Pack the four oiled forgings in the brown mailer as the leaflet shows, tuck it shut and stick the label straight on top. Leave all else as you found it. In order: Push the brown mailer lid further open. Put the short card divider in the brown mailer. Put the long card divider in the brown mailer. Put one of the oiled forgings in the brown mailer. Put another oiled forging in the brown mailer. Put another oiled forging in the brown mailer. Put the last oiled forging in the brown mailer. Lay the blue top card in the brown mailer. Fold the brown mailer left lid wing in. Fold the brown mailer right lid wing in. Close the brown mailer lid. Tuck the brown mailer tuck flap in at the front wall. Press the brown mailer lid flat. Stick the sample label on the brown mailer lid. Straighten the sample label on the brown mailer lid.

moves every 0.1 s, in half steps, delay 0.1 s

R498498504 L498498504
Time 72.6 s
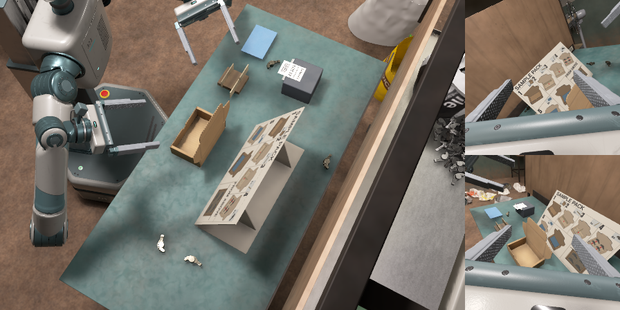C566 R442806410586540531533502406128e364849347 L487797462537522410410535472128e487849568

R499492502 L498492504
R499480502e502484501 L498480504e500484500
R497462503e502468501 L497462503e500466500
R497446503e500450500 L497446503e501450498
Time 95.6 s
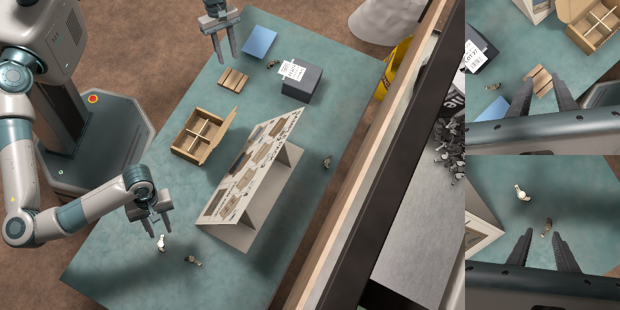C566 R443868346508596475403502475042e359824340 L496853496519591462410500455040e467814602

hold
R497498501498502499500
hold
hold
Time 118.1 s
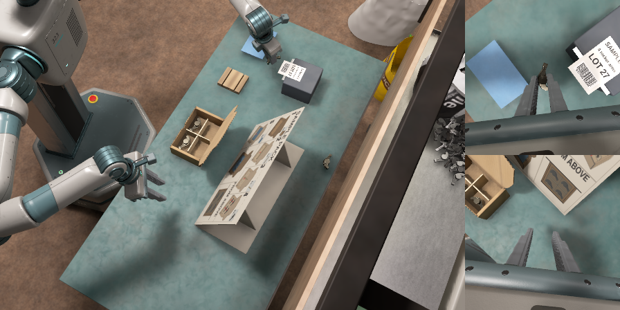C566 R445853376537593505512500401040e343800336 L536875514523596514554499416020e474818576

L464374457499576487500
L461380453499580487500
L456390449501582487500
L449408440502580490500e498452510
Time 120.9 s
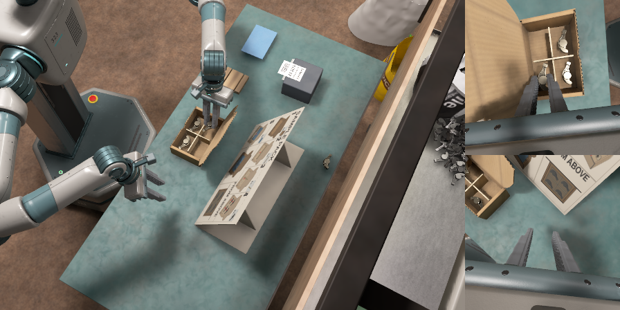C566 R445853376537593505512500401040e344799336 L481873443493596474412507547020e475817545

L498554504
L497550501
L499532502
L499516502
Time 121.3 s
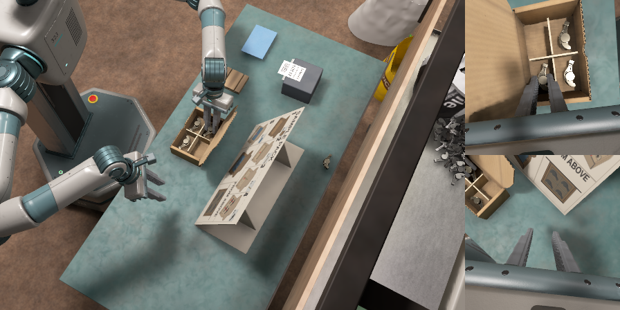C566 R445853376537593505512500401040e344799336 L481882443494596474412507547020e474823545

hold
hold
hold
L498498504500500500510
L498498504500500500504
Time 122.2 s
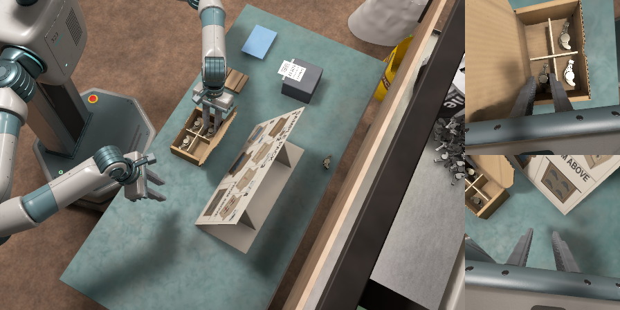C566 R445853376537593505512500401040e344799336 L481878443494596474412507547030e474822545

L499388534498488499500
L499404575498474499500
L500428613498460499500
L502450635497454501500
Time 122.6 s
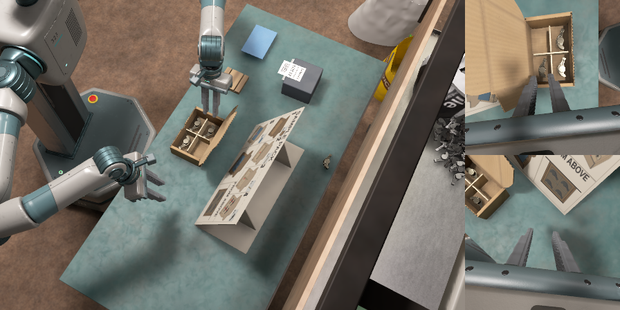C566 R445853376537593505512500401040e344799336 L481860451497596473408508537024e476812551

L503468644497452501500
L502482646497452503500
L501494648495450502509
L501500648495450502500
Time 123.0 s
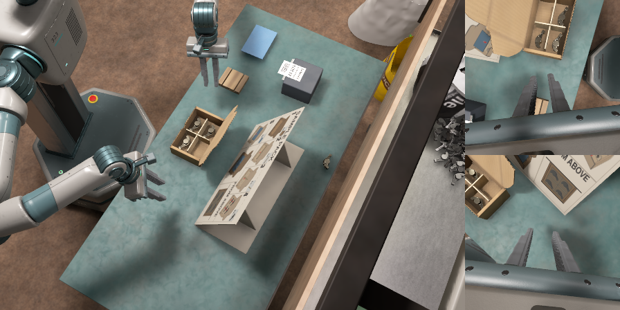C566 R445853376537593505512500401040e344799336 L482855476506595471401509509024e475810575

L500500650493452501500
L500500650492452503500e442506649
Re504496500 L500502650490452502500e431502649
L501502648490452502500
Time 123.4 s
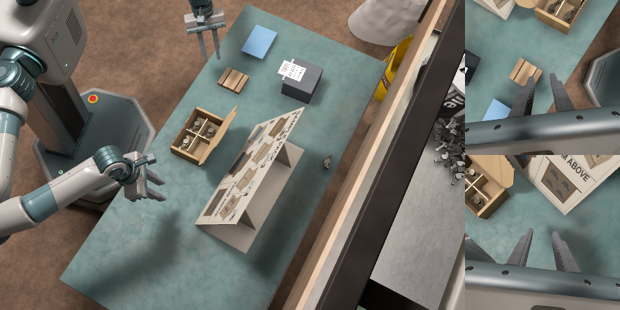C566 R445853376537593505512500401040e343799336 L482855502514594469403507478033e467811602

L502506646490454502500
L502516646490454504500
L501522637488456504500
L502526620488460502500
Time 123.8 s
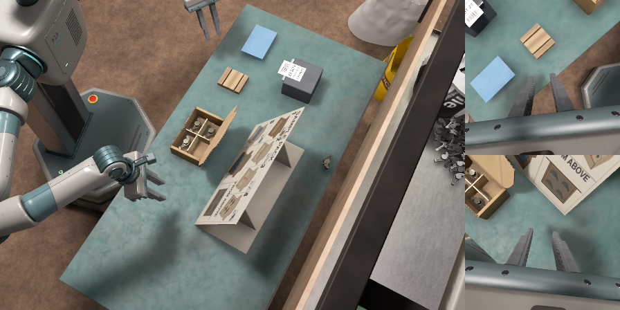C566 R445852376537593505512500401040e343798337 L483857528522592467413503451033e451812628

L500522589493472501500
L499512549496484500500
L499504517
hold
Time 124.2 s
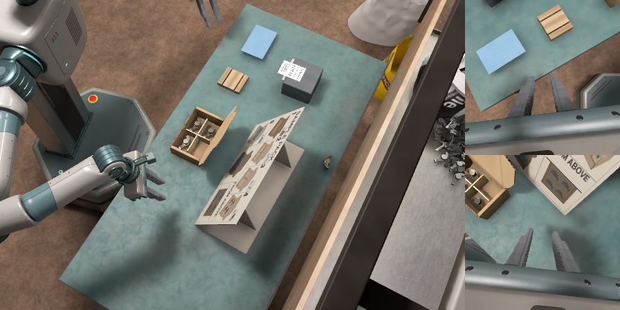C566 R445852376537593505512500401040e343798337 L483860542527590467422500437033e436813643

hold
hold
B501501497
B505505488
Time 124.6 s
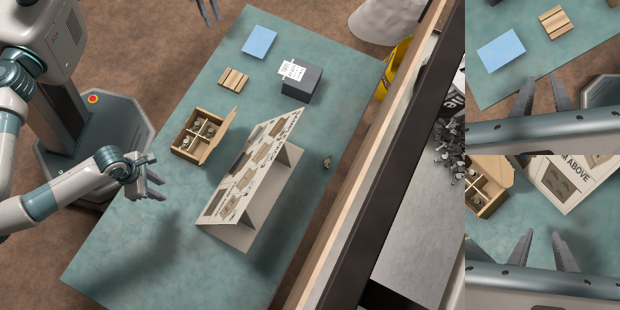C566 R445853376537593505512500401040e344798337 L483860542527590467422500437033e435813643

B510512476
B516518463
B521522452
B525526443
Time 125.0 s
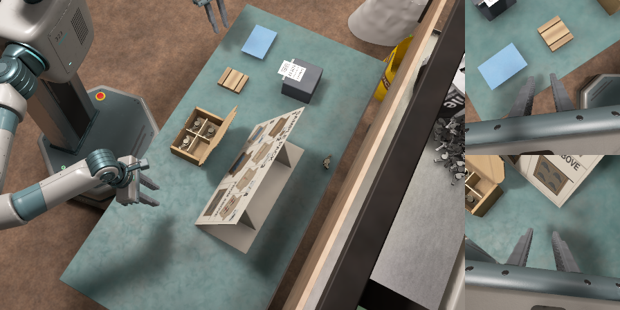C566 R440852371538593501503500400040e337798340 L492860533524590465417500444033e450813639

B529529435
B531531429
B532532426
B533533426
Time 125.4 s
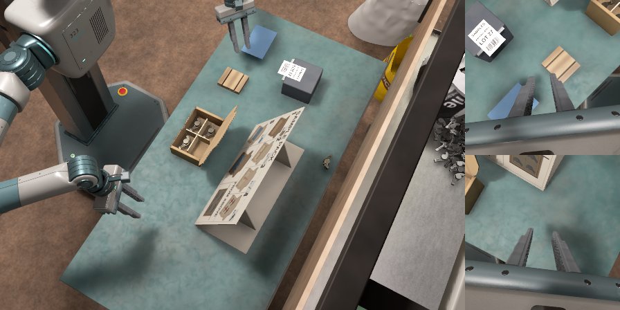C566 R427853361537593494482500402040e320798351 L511860509516590460407500462033e489813623

B533532427
B531531430
B528528436
B524525444
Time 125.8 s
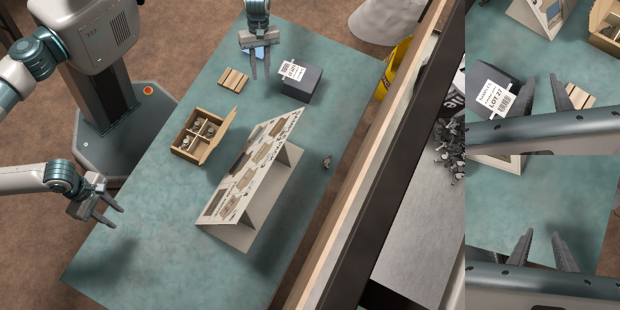C566 R411853354535593486461500408040e304798367 L526861480507590458401500483033e529813595

B519520454
B514516465
B509510478
L497496503500500500500 B504504490
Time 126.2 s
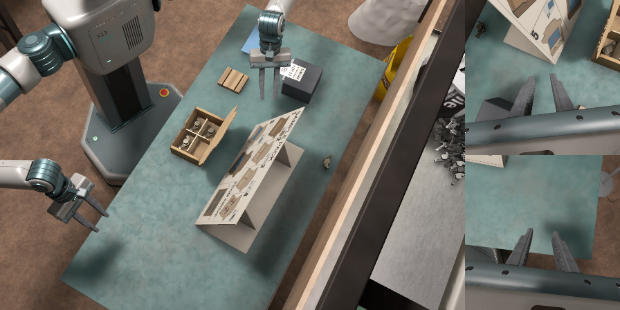C566 R400853352533593481450500414040e295798380 L530860462502590457400500496033e551813572

hold
L497496501
hold
hold
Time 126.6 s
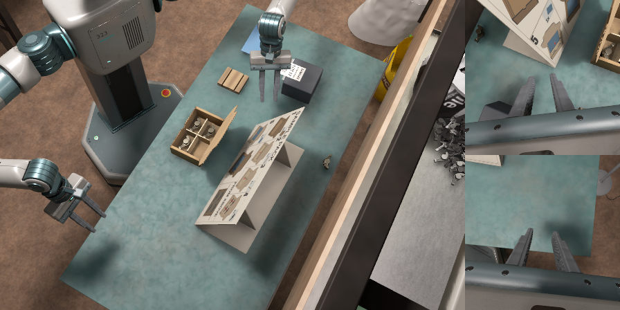C566 R399852351533593481449500414040e294798382 L530860460501590457400500497033e553813569

L533504503500502500500
L565506506502506501500
L602510506503508499500
L618514502503510499500
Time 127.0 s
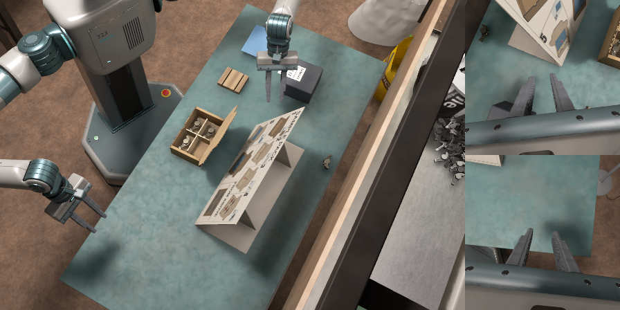C566 R399853351533593481449500414040e295798382 L537861461500591458400500499033e553813571

L626514483503512499500
L625512461503512499500
L615508438503512499500
L604506418503512499500e519508393
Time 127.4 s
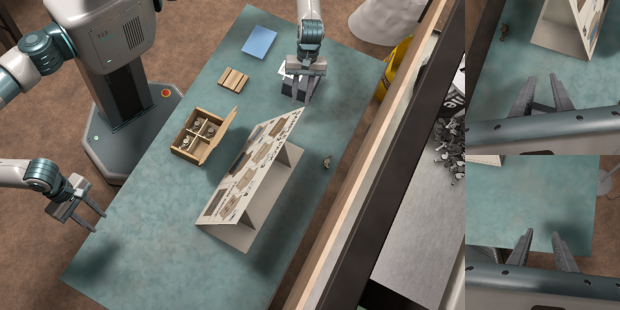C566 R399852351532593481449500414040e294798382 L560864456497592460400499507033e553814569

L588508403502512496500
L572514391502512496500
L548524381502512496500
L527528375502510496500
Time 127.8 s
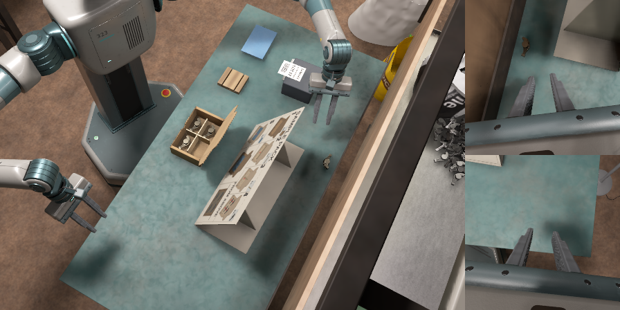C566 R399853351532593481449500414040e294798382 L575866439493592462401499515033e556816549

L510530383502510496500
L502526401502508496500
L500516437
hold
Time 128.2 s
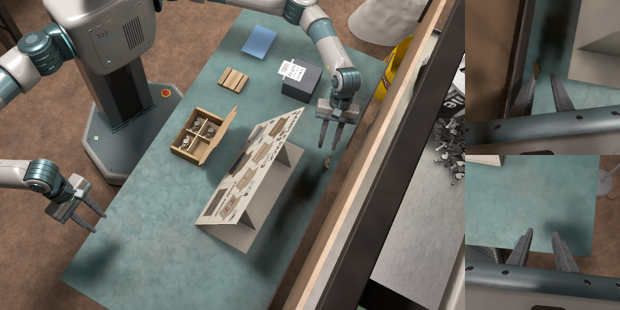C566 R399853351532593481449500414040e294798382 L578872420491593464402499521033e555818526

L499498493
hold
hold
hold
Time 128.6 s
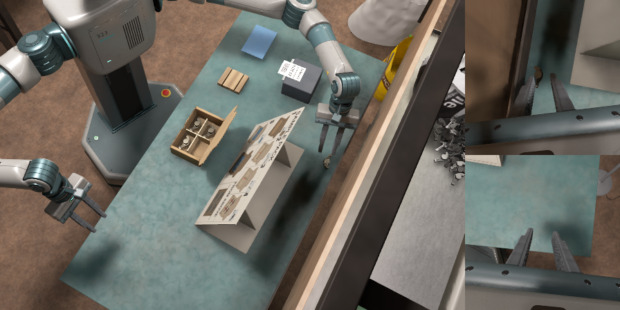C566 R399852351533593481449500414040e294798382 L578872418492593464402500521033e554819522

hold
L498498499
hold
hold
hold
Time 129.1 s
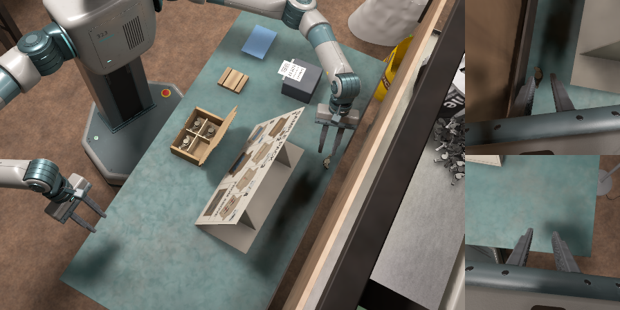C566 R399853351533593481449500414040e294798382 L578872417492593464402500521033e554819522

L506524485500502500500
L512548472500504500500
L511558474
L505548487
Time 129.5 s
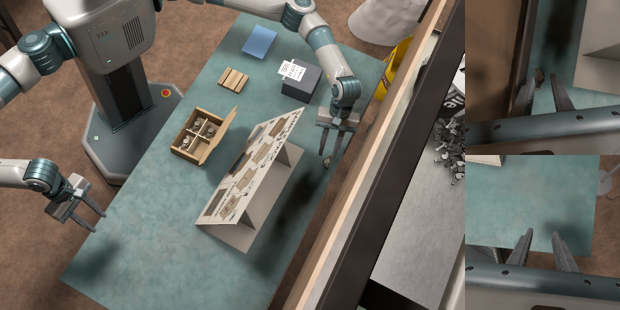C566 R399852351533593481449500414040e294798382 L579876415492593464402500522033e553820518

L503536499
L498528504
L498520504
hold
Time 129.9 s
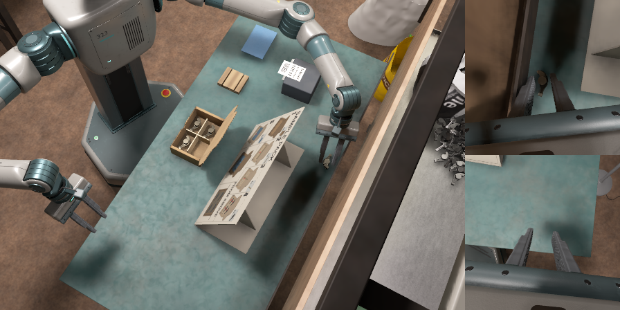C566 R399853351533593481449500414040e294798382 L579884413492593464403500522033e552824516

hold
hold
L499496502500500500480
hold
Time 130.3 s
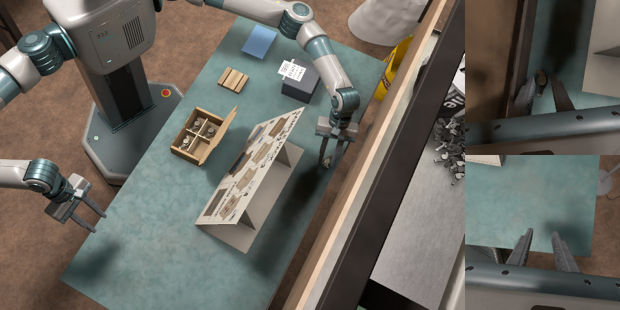C566 R399853351533593481449500414040e294798382 L579885413492593464403500522033e552824516

hold
hold
L499498502498500499491
hold
hold
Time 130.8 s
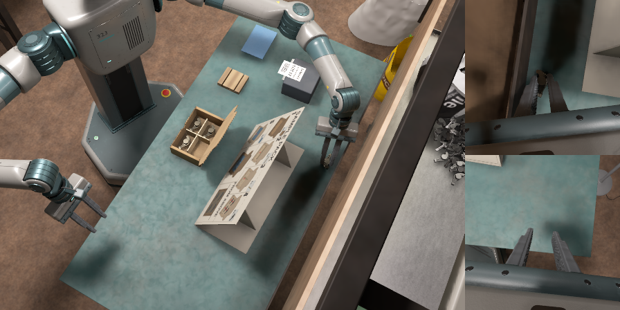C566 R399853351533593481449500414040e294798382 L579885413492593464403500523020e552824516

hold
L495464513
L489430530
L484408565500502500500
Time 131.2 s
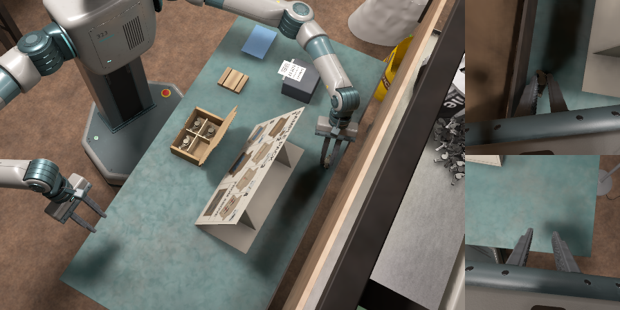C566 R399853351532593481449500414040e294798382 L579884413492593463403500523020e552824517

L474410599503508499500
L461416618504522491500
L453424623508538482500
L444430618513556473500
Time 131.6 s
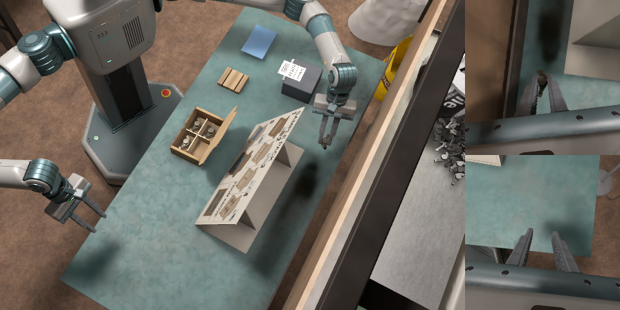C566 R399852351533593481449500414040e294798382 L575868428493593464404503527020e556817533

L441436610517566466500
L441440605517572464500
L440442601518574462500e499462560
L435446592517576464500e498462551
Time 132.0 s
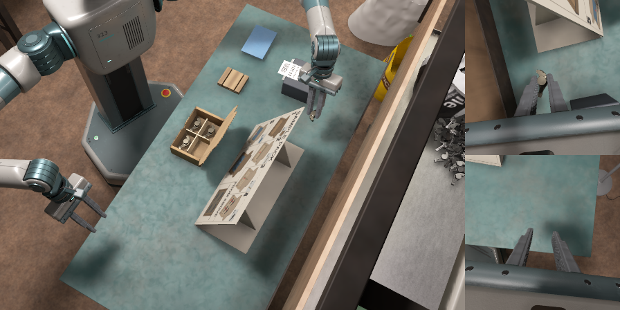C566 R399853351533593481449500414040e294798382 L565857447501596473422518560020e557811548

L426452579518578466500
L413462559519578471500
L399474540519580475500
L385484521519580480500
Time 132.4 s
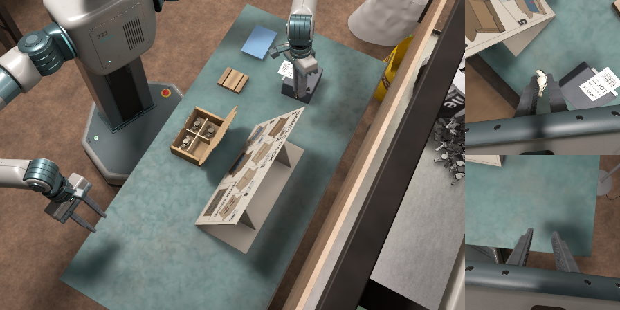C566 R399852351533593481449500414040e294799382 L553848461511597479463524590020e556805557

L373492508520582484500
L366496498521582485500
L363498495522582488500
L363500495522582490500e497466394
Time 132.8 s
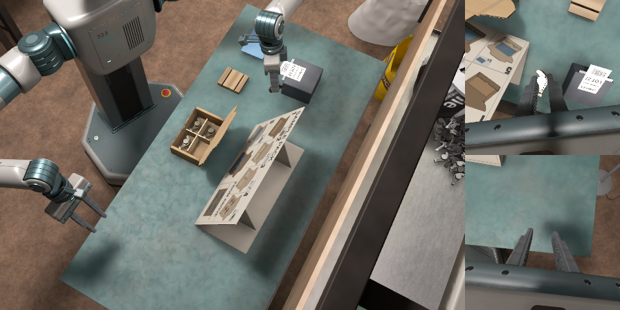C566 R399852351532593481449500414040e295798382 L532846464514598484512514598020e557803549

L363500495523584492500e490450390
L364500493523584492500e482436382
L368502488523582492500e472438369
L377510477526582496500e465458360
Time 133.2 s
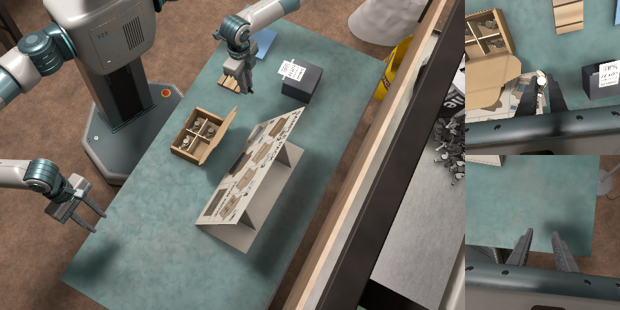C566 R399853351532593481449500414040e295799382 L508846462515598490559499581020e556795530

L389518464529580499500e455464358
L409532447532580501500e447476358
L426542432534578501500e439494360
L438552420537576500500e429506358
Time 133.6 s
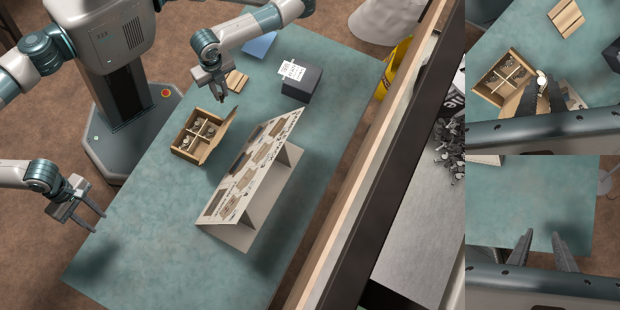C566 R399853351532593481449500414040e295798382 L488849456515599500590487541020e548787504

L448556411539574501500e423510364
L455558405539574501500e411500370
L460558405539572501500e401504374
L464554409534568501500e402512387
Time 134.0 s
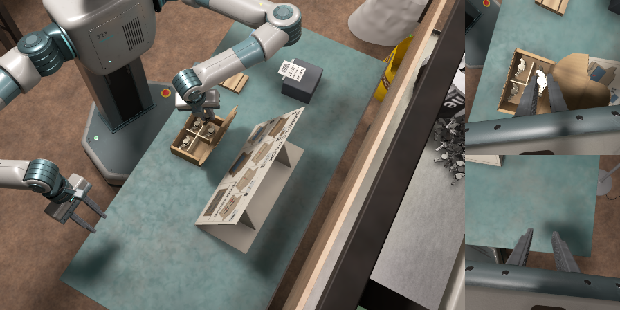C566 R399853351532593481449500414040e294798382 L478859441518597517598484492020e534788480

L468548421530560502500e408512405
L480530450517540501500
L490514476
L500502496500506500500
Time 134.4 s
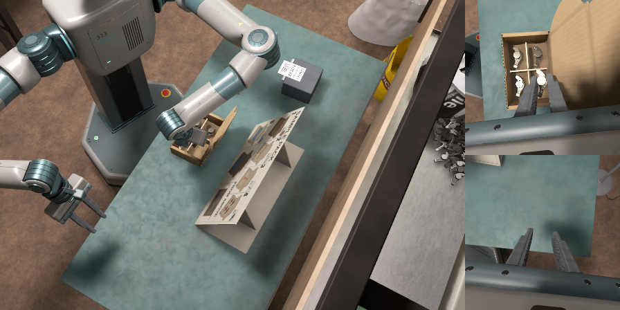C566 R399853351533593481449500414040e295798382 L472868426525592529589490455020e518789462

hold
hold
L500498504499500497500
L501502507
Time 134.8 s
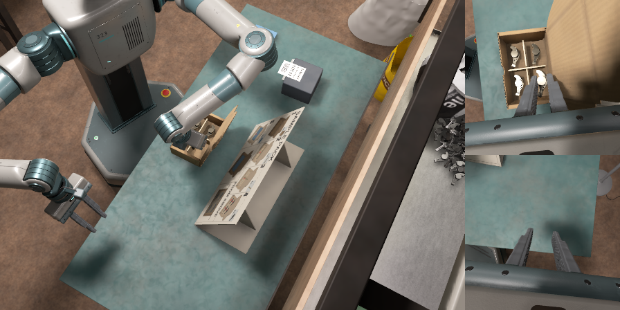C566 R399852351533593481449500414040e295798382 L472869425526592528587490453020e517790461

L501518509499500497500
L500536506
L500550504
L499554502
